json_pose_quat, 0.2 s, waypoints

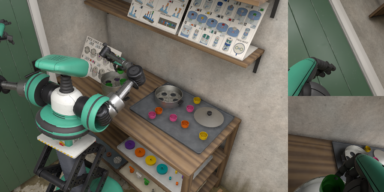R 568 7 1043, 15 15 -98, 72 -69 0, 27, tips 15 17 124, 15 73 125, 7 45 63, -10 43 56, -22 42 51. L 149 472 1382, 72 31 -62, -44 -49 -75, 96, tips 15 12 123, 21 -106 124, 4 -106 125, -13 -107 122, -28 -104 102. Base. Camera -699 -896 2052, 68 38 -63, 49 -87 0
{"right": {"position": [0.568, 0.007, 1.043], "rotation": [0.040, -0.915, -0.389, -0.098], "gripper": 0.027, "thumb": [0.015, 0.017, 0.124], "index": [0.015, 0.073, 0.125], "middle": [0.007, 0.045, 0.063], "ring": [-0.010, 0.043, 0.056], "little": [-0.022, 0.042, 0.051]}, "left": {"position": [0.149, 0.472, 1.382], "rotation": [0.326, -0.812, 0.389, -0.288], "gripper": 0.096, "thumb": [0.015, 0.012, 0.123], "index": [0.021, -0.106, 0.124], "middle": [0.004, -0.106, 0.125], "ring": [-0.013, -0.107, 0.122], "little": [-0.028, -0.104, 0.102]}, "base": [0.000, 0.000, 0.000]}

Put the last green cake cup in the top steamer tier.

{"right": {"position": [0.565, 0.037, 1.033], "rotation": [0.033, -0.935, -0.337, -0.102], "gripper": 0.012, "thumb": [0.016, 0.032, 0.121], "index": [0.017, 0.059, 0.122]}, "left": {"position": [0.149, 0.471, 1.382], "rotation": [0.324, -0.813, 0.390, -0.286]}}
